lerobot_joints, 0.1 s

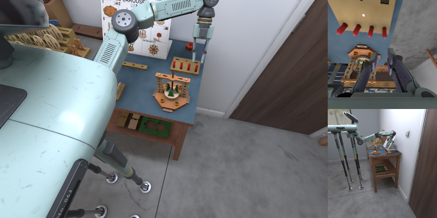R joints 1 110 96 59 43 106 -70, 656 -341 975, -48 -5 -87, 9 -100 0, 26. Torso joints 609. Base. Camera 11 -328 1541, 50 12 -86, 24 -97 0
{"j1.pos": 0.6, "j2.pos": 109.7, "j3.pos": 95.8, "j4.pos": 59.2, "j5.pos": 42.8, "j6.pos": 106.5, "j7.pos": -70.3, "grip.pos": 21, "t1.pos": 609.2, "forward.pos": 0.0, "left.pos": 0.0, "turn_left.pos": 0.0}

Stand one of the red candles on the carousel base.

{"j1.pos": 0.2, "j2.pos": 107.7, "j3.pos": 96.6, "j4.pos": 56.6, "j5.pos": 41.4, "j6.pos": 104.4, "j7.pos": -74.5, "grip.pos": 21, "t1.pos": 609.2, "forward.pos": -0.3, "left.pos": -0.2, "turn_left.pos": 0.0}
